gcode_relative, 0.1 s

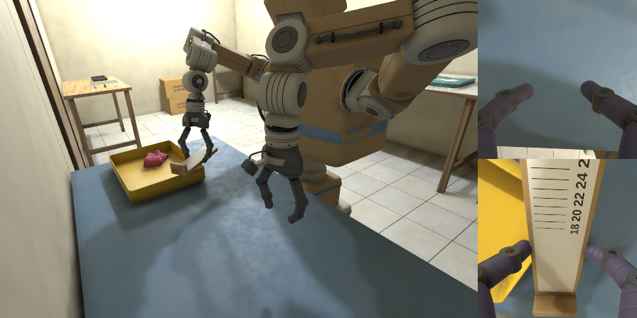R 430 -63 95, 16 13 -98, -60 80 1, 49, tips 0 -33 146, 0 33 146. L 380 337 122, 0 0 -100, 20 -98 0, 46, tips 0 31 146, 0 -31 146. Base. Camera 639 695 450, -39 -81 -43, -89 45 -5

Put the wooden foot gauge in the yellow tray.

T1 G91 G1 X12.9 Y-8.5 Z-0.6 A-0.1 B-0.1 C-3.8 S34.7
T2 G91 G1 X0.0 Y0.0 Z0.0 A0.0 B0.0 C0.0 S45.7
